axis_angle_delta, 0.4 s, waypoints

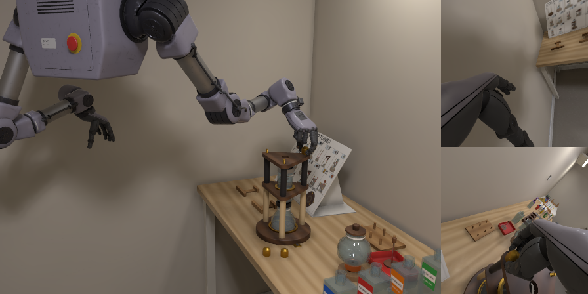R 534 -448 303, 0 0 -100, -44 -90 0, 21, tips 16 29 124, 22 64 126, 5 65 125, -12 43 56, -28 40 51. L 333 306 291, 0 -1 -100, -100 0 0, 96, tips 15 12 123, 26 -105 124, 5 -106 125, -16 -106 122, -40 -102 103. Base. Camera -827 -835 706, 85 45 -27, 47 -88 -1

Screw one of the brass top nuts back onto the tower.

right position: -0.1 0.1 0.0; rotation: 0.01 0.01 1.00 50.7; gripper: 2.8; thumb: 0.0 -0.4 0.0; index: 0.1 0.6 0.0; middle: 0.0 0.5 0.0; ring: 0.0 0.0 0.1; little: 0.0 0.0 0.1
left position: 0.0 0.0 0.0
base: 0.0 0.0 0.0
